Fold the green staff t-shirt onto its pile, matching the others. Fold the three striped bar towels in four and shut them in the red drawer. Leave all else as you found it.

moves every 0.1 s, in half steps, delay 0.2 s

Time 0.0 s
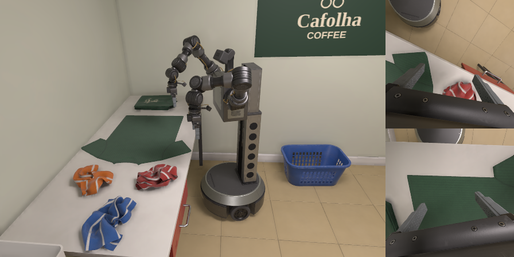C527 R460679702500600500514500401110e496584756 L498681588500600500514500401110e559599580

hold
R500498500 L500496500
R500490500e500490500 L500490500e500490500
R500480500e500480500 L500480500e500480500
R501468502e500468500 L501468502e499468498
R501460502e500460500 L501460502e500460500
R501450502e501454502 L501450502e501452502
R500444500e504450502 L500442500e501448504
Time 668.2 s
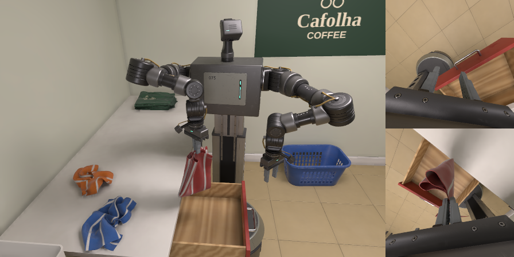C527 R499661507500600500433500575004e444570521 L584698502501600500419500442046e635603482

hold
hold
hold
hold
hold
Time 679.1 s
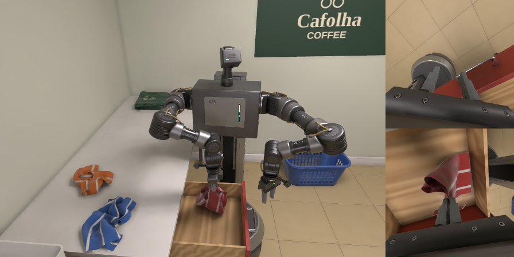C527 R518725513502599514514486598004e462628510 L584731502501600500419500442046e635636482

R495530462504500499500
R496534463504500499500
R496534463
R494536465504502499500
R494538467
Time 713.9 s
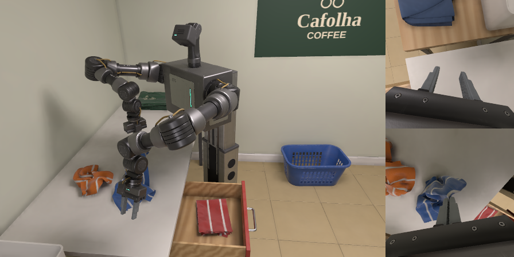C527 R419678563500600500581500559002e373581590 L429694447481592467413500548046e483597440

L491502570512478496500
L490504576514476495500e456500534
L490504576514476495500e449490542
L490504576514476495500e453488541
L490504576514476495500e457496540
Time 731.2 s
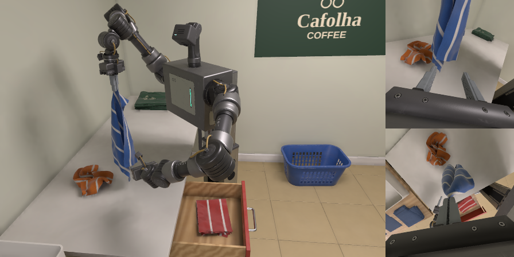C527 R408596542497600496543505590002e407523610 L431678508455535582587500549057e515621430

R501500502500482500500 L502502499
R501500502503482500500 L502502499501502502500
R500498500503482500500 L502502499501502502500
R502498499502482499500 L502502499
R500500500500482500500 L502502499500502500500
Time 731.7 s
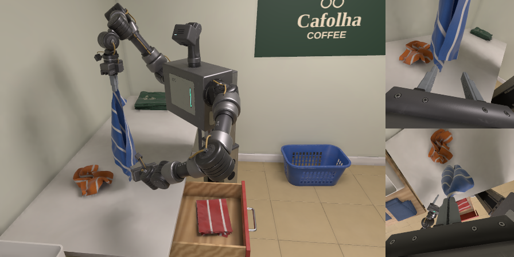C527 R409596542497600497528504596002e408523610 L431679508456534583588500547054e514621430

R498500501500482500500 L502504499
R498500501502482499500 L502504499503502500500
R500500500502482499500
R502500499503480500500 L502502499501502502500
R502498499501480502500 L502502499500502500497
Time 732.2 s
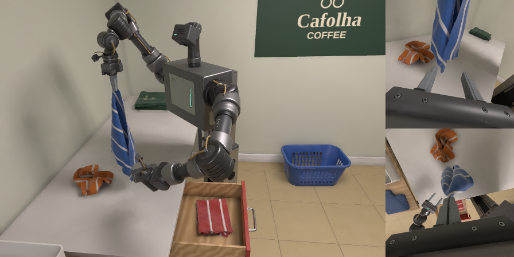C527 R409596542499600497513503599002e408523610 L431680507457533584589500545054e514622430

R501498502500482500500 L503504498500502500500
R500500503502482499500 L502504499500502500500
R500500503502482499500e509494499 L502504499500502500500
R500500500502482499500
R500500500500482500500 L503502498503502500500
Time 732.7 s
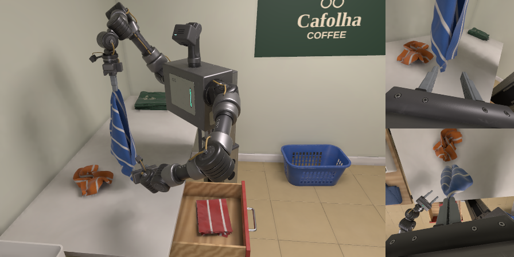C527 R409596542499600498496502600002e409522609 L432680507459533585590500544051e514622430

R500500500500480500500 L504502499
R500498500500480500500 L503502500501502502500
R500498500502482499500 L500502500500502500500
R500500500503482500500 L502504499500502500500
R500500500503482500500 L502504499500502500500
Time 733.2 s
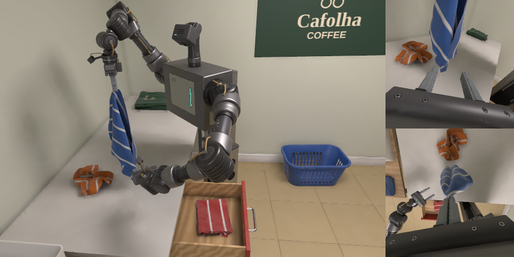C527 R409596542500600499480501598002e410521609 L432681506460531586591500542051e514622430

R500500500500484500500 L503502498501502502500
R501498502500486500500 L502502499
R501500502500488500500
R501500502500492500500 L500500500500502500500
R500500500500496500500
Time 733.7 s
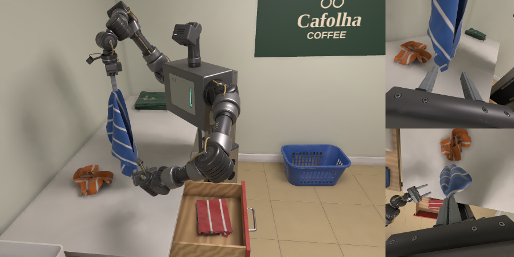C527 R409596542500600500467500594002e411521609 L433682506461531587591500541051e513623430

hold
hold
hold
hold
hold
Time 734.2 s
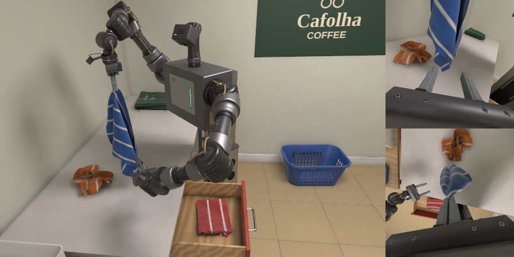C527 R409596542500600500464500593002e411521609 L433682506462531587592500540051e513623431

hold
hold
hold
hold
hold
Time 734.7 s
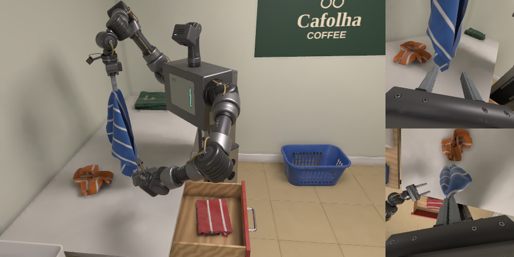C527 R409596542500600500464500593002e411521609 L433682506462531587592500540051e513623431

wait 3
L499500508500502500497
L498498514500506500494e478494503
L495498523500512500500
L493496527500516500493
L492496533500518500500
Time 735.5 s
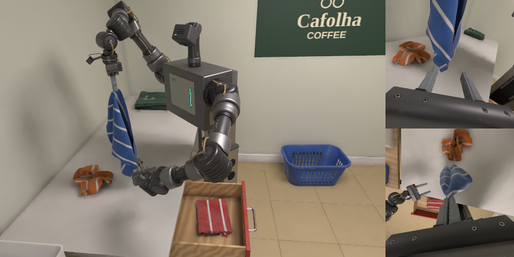C527 R409596542500600500464500593002e412521609 L432682508464531588593500538045e510622431

L490494534500518500497
L491496536500518500500
L493496535500518500497
L493496532500518500500
L493496527500516500500
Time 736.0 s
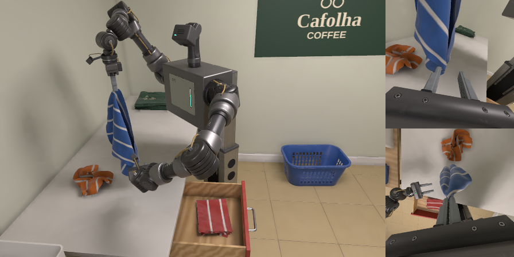C527 R409596542500600500464500593002e412521609 L430681517479530593598500522036e499621435

L495498521500512500500
L496498515500508500500
hold
hold
L501500502
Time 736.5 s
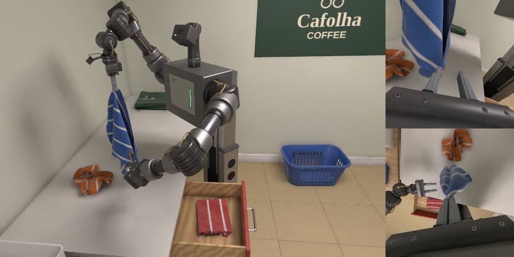C527 R409596542500600500464500593002e412521609 L429680521488530595599500512036e492621438

hold
hold
L500488500
L500474500
L498460501
L497454502
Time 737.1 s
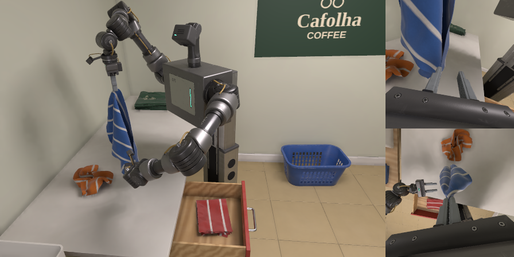C527 R409596542500600500464500593002e412521609 L429679522488530595599500512036e492619437

L498450504
L496452505
L495460506
L493470507
L494482509497500500500
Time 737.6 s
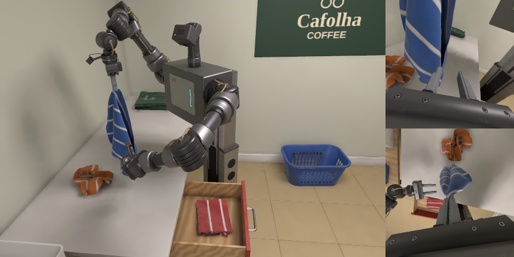C527 R409596542500600500464500593002e412521609 L428667522488531594599500513036e493613436

L494490512
L493500517500500500500
L493504525
L492510533
L492514540
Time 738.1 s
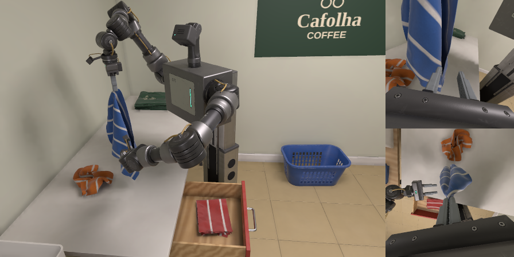C527 R409596542500600500464500593002e412521609 L426664526488531594599500512036e491613437

L493518542
L493520539
L495518531
L496514522
L498508511
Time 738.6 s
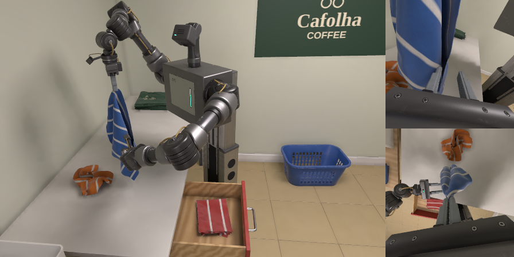C527 R409596542500600500464500593002e412521609 L424668535488531594599500512036e486618441

hold
hold
hold
hold
hold
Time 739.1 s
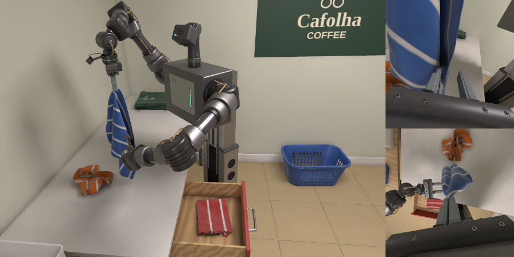C527 R409596542500600500464500593002e412521609 L424670537488531594599500512036e485619441

hold
hold
hold
hold
hold
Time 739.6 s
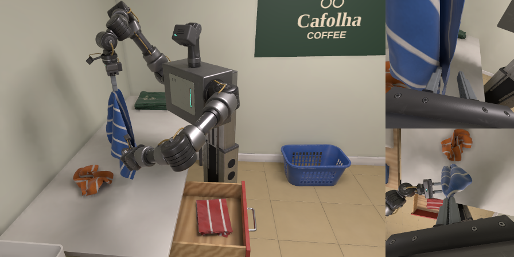C527 R409596542500600500464500593002e412521609 L424670537488531594599500512036e485618441

hold
hold
hold
hold
hold
hold
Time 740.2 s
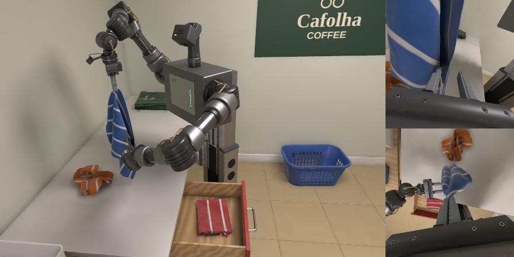C527 R409596542500600500464500593002e412521609 L424670537488531594599500512036e485618441

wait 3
L500506500
L500514500
L500522500
L500528500
L502534499
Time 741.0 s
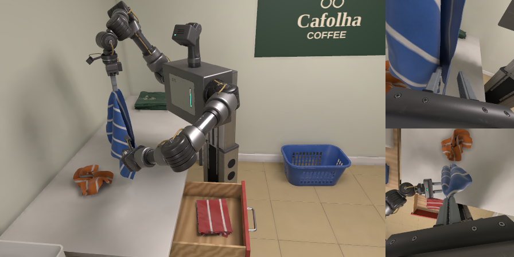C527 R409596542500600500464500593002e412521609 L424673537488531594599500512036e484620442

L502536499e491512509
L503532500e491510509
L501528502e491510509
L500522500e499514506
L500516500e498510504
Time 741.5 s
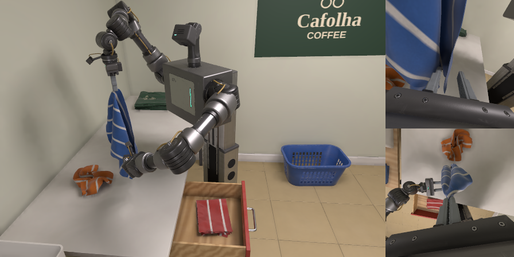C527 R409596542500600500464500593002e411521609 L424681537488531594599500512036e483623444

Le503508500
hold
hold
hold
hold
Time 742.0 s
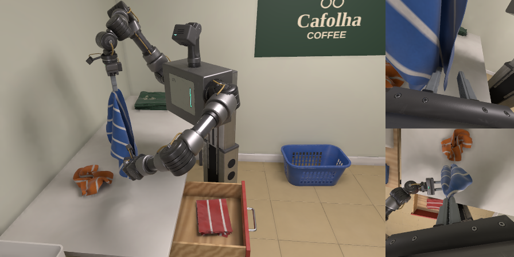C527 R409596542500600500464500593002e411521609 L424682537488531594599500512036e483625444

L499508498
L498516494500502500500
L498522494
L499520496
L500512497
hold
L500500500
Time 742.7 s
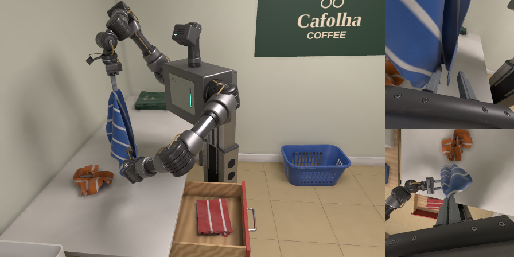C527 R409596542500600500464500593002e411521609 L424686536489531594599500512036e483627445

L500500500500500500492
hold
hold
hold
L500500500500500500493
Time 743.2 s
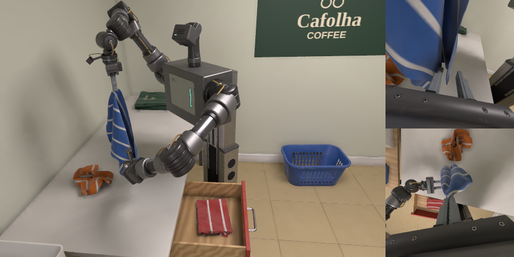C527 R409596542500600500464500593002e411521609 L424687535489531594599500512028e483627445

hold
L501500502500500500493
hold
L500500500500500500494
hold
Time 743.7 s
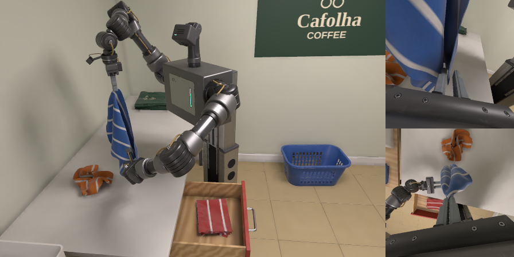C527 R409596542500600500464500593002e411521609 L424687536489531594599500512014e483627445

L500500500500500500495
hold
hold
hold
hold
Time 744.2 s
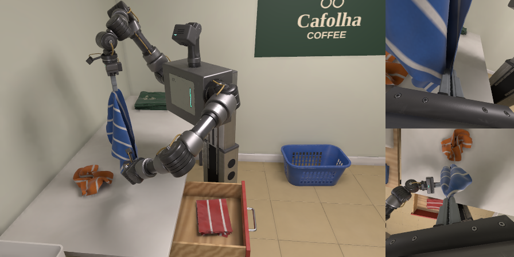C527 R409596542500600500464500593002e411521609 L424687535489531594599500512002e482627445

hold
R498502501500504500500 L504492492496498501500
R496504505500510500500 L508484484490496500500
R495506506502516499500 L515472472486494498500
R494508509500520500500 L518466467483492497500
R493510510500524500500 L521460463480492497500
R491512511500526500500 L521458461478492496500
R489514513500528500500 L520458459477490495500
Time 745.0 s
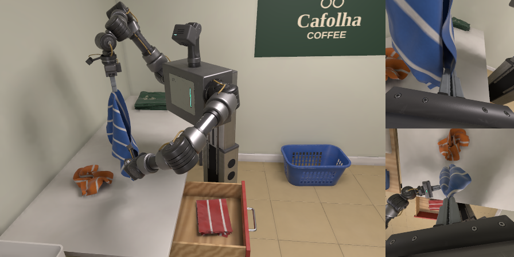C527 R407597543500600500476500597002e409522610 L427681530485541590599500516002e488617439

R488516511500528500500 L520456459477490495500
R491516511500526500500e487506506 L519456462477490495500
R490516510500526500500e490506507 L518456463477490495500
R491516511500526500500 L518458463477490492500
R491518511500526500500 L516458464477492492500e519424496
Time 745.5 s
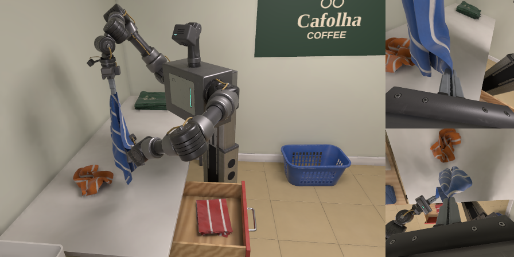C527 R405601546500600500499500600002e405524612 L432670520480558579597500525002e496599434

R491520511500526500500 L515456462476490490500
R488520511500526500500 L516458464476490490500
R488520511500526500500 L514458465476490490500
R490520510500526500500 L513458464476490490500
R491522511500526500500 L514458465476490490500
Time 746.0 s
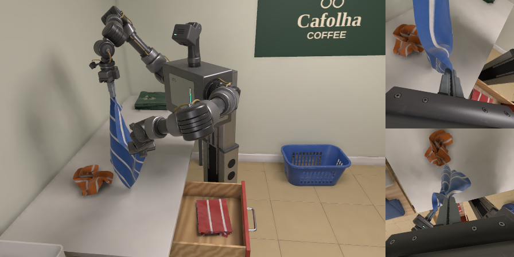C527 R402606549500600500524500597002e400527613 L436658509478576561594499534002e501581434

R491524511500526500500 L513458466474490491500
R490524510500526500500 L512458469476490490500
R490522510500526500500 L511458470476490490500
R490522510500526500500 L514458471477490489500e502432533
R491522509501526502500 L514458471476490487500
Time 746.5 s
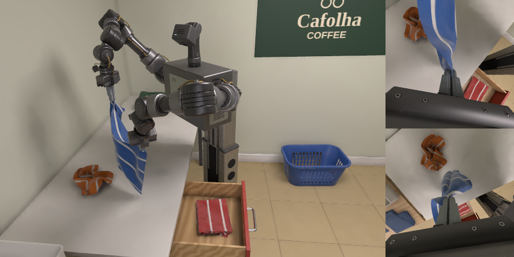C527 R400612551500600500543500590002e395531615 L439649502480587544591500542002e503565438

R491524509501526502500 L512458472478490486500
R491524509500526500500 L512458472478490486500
R491524509500526500500 L510458473478490486500
R491524509500526500500e489510505 L510460473478490486500
R493524507500524500500 L510460476478490486500
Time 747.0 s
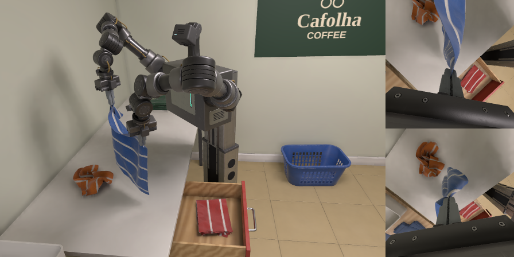C527 R397618553500600500562500579002e391535615 L442638494487596525587499549002e503550447

R493524507500524500500 L513460476476490487500
R493524507500524500500 L509462479479492488500
R493520507500520500500 L507468483482492488500
R496516505500516500500 L505476487486494490500
R497510502500512500500 L503482490489496495500
